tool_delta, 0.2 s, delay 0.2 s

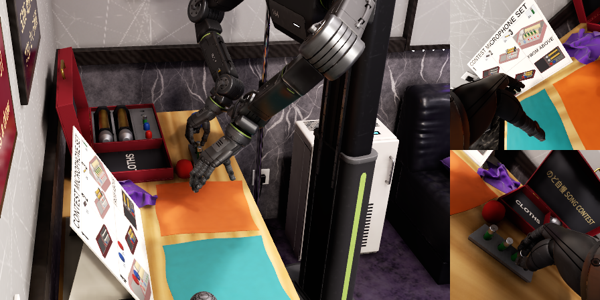R -57 861 1654, 0 100 0, -98 0 -20, 9, tips 12 27 105, 20 49 106, 5 47 106, -8 33 55, -18 33 50. L -6 734 1220, 0 100 0, 92 0 39, 81, tips 13 10 103, 18 -89 104, 3 -90 105, -11 -90 102, -24 -88 86. Base. Camera 911, 1 47 88, 100 -3 0

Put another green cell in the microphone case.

R500500500500500500491t501514495i498494497m500494497r500500498l501500498 L500500500
